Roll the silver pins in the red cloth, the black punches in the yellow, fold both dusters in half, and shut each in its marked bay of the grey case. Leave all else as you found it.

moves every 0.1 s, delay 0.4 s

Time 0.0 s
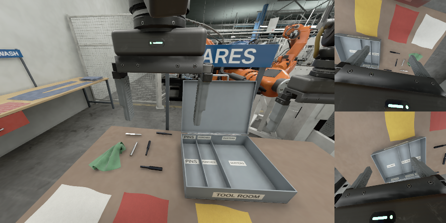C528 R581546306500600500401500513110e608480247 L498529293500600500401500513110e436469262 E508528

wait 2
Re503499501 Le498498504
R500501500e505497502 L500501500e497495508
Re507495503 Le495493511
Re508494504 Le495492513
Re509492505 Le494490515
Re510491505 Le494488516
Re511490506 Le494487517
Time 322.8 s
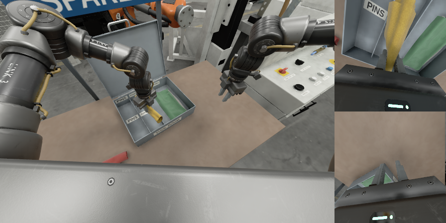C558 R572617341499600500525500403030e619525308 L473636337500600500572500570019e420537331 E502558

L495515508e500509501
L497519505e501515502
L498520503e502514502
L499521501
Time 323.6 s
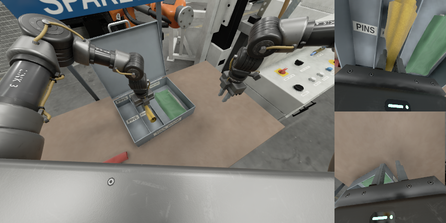C558 R572618341499600500525500403030e619525308 L468649345500600499583501556019e420545332 E502558

L499511500
L500503500
hold
hold
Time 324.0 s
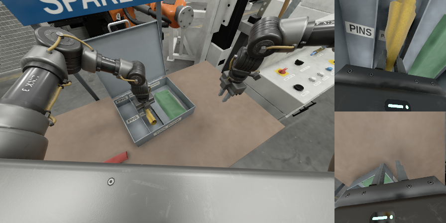C558 R572618341499600500525500403030e618525308 L468659345500600499583501556019e421552332 E502558

L500498499500501500500
hold
hold
hold
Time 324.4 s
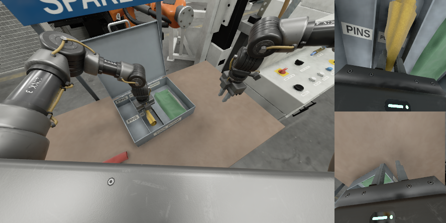C558 R572618341499600500525500403030e618525308 L468660345500600500583500556019e421553332 E502558

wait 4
L500501500
L501503500
L501504499
L500504499
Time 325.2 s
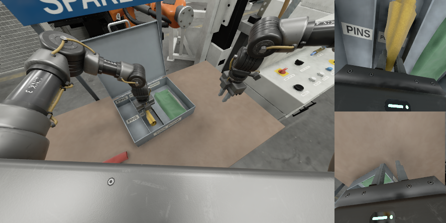C558 R572618341499600500525500403030e618525308 L468660345500600500584500555019e421553332 E502558

L500504499
L500505500
L500505500
L500504500
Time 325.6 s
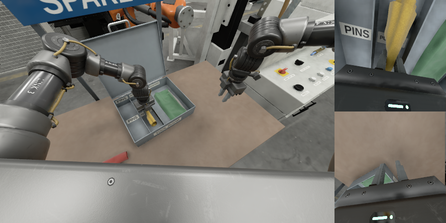C558 R572618341499600500525500403030e618525308 L468662345500600500584500555019e422555332 E502558

L500504499
L500504499
L500504500
L500503500
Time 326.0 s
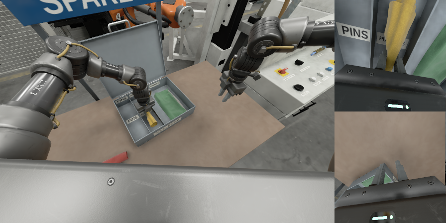C558 R572618341499600500525500403030e618525308 L468664345500600500584500555019e422557332 E502558

L500503500
L500498500
hold
hold
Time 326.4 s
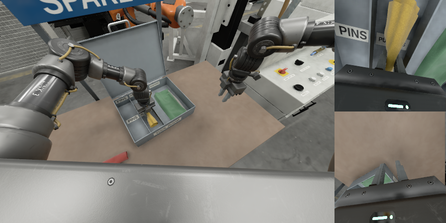C558 R572618341499600500525500403030e618525308 L468666345500600500584500555019e422558332 E502558

hold
hold
hold
L499501499501500499510
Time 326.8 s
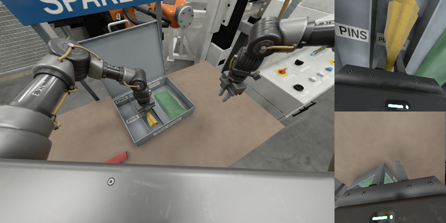C558 R572618341499600500525500403030e618525308 L468666345500600500584500555019e422558332 E502558

L499501499501500499506
L498501498
hold
L498500499500500500506
L498500499500500500513
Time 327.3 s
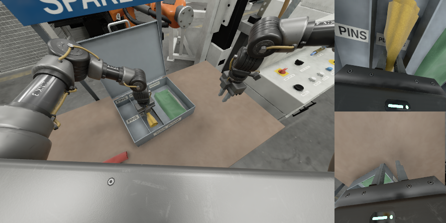C558 R572618341499600500525500403030e618525308 L468666345501600501584499555029e421558332 E502558

L498500499
L498500499500500500509
hold
L499499500
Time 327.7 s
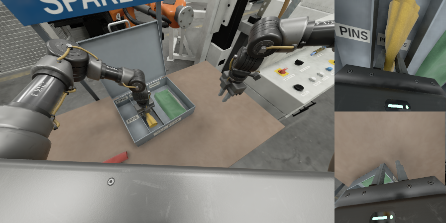C558 R572618341499600500525500403030e618525308 L467666345501600501584499555035e420558332 E502558

L500497500
L500496500500500500503
L501493500
L500490499500500500506
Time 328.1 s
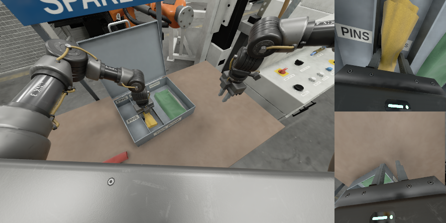C558 R572617341499600500525501403030e619525308 L467666344501600501584499555045e420558332 E502558

L500486500
L500483500500500500506
L500476499
L499470498
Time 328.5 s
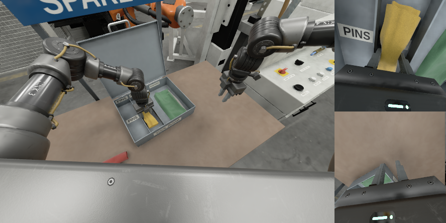C558 R572618341499600500525500403030e618525308 L467663344501600501584499555054e419556332 E502558

L497466497
L493466496
L489468493e488473495
L487471491499500500503
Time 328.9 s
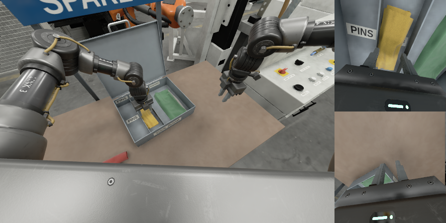C558 R572618341499600500525500403030e618525308 L466654344501600501584499555060e417549331 E502558

L491482493
hold
hold
hold
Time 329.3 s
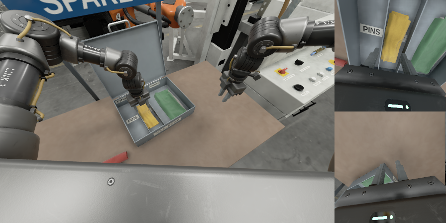C558 R572618341499600500525500403030e618525308 L463640342501600501584499555060e411539330 E502558

hold
hold
hold
B498500504
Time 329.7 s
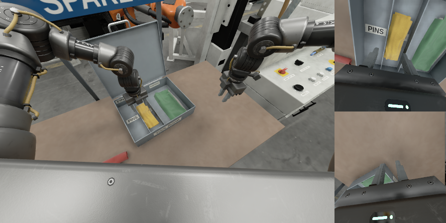C558 R572618341499600500525500403030e618525308 L462639341501600500584499555063e410538329 E502558

B494500516
B487500533
R497498499 L497499498 B480499549
B476499561
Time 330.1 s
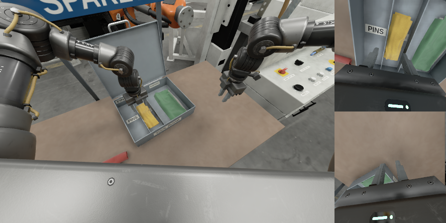C558 R572618341499600500525500403030e618525308 L462639341501600500584499555063e410538329 E502558

L496498497501499500500 B473498568
L499499499 B473498567
R501501500 B474498562
B478499552
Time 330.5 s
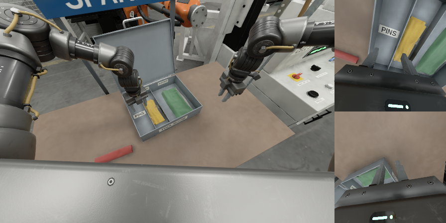C558 R571618341499600500525500403030e618525308 L461639341501600500584500555063e410537329 E502558

B483499541
R502500500 B491500524
L501501501
R503502502 L503501502500501500500
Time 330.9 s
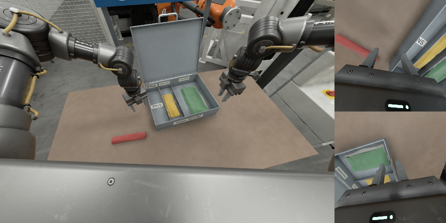C558 R571617341500600500525500403030e618525309 L461639341501600501583499555063e410537329 E502558

R503502501
hold
L499499499
hold
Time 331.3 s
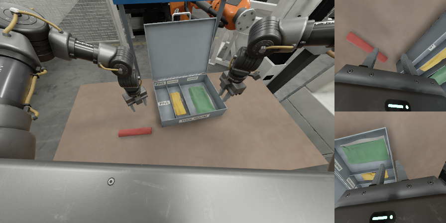C558 R572617341500600500525500403030e619525309 L462639341501600501583499555063e410537329 E502558

hold
hold
hold
hold
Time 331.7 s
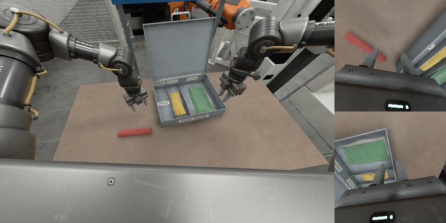C558 R572617341499600500525501403030e619525309 L462639341501600501584499555063e410537329 E502558

L496503493500492500500
L493506486500485500500
L491509483500481500500
L492509484500481500500
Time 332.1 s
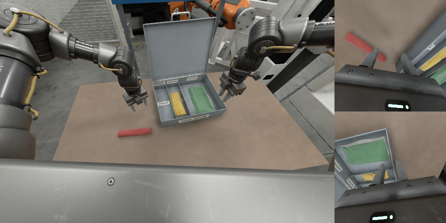C558 R572618341499600500525500403030e618525308 L462639341501600501584499555063e410537329 E502558

L492508483499481500500
L492507483499481500500
L491508484500481500500
L491509484500481500500
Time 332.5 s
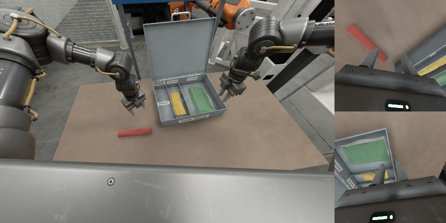C558 R572618341499600500525500403030e619525308 L459642335500600501568499574063e407541328 E502558

L492508484500482500500e494506498
L492508484499482500500e495506498
L492508484499482500500e495506498
L492508483500481500500e494510498
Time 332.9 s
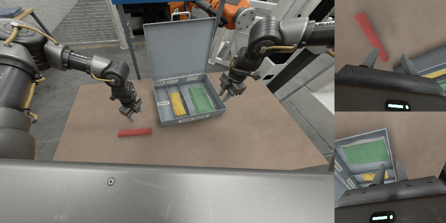C558 R572618341499600500525501403030e619525308 L455645328500600501544499590063e402545327 E502558

L492509484500481500500e493511498
L493511486500482500500
L494515489500486500500
L496519491499489500500
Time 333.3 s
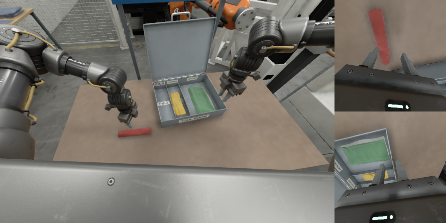C558 R572618341499600500525500403030e618525308 L452649321500600501519499598063e400548326 E502558

L497521494499491500500
L498522496500492500500
L499520498
L499518499500498500500
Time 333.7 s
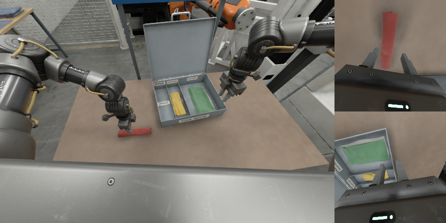C558 R572618341499600500525501403030e619525308 L449655316500600500497500600063e398554325 E502558

L499517499
L500516499500500500497
L500512500
L500507500501500500495
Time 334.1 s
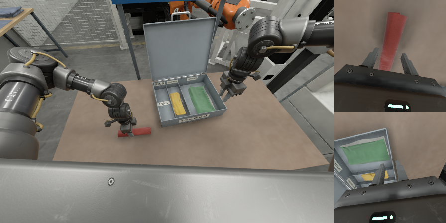C558 R572618341499600500525501403030e619525308 L449664315500600500489500599063e398562325 E502558

L500504500501500500500
L500502500
L500501500
hold
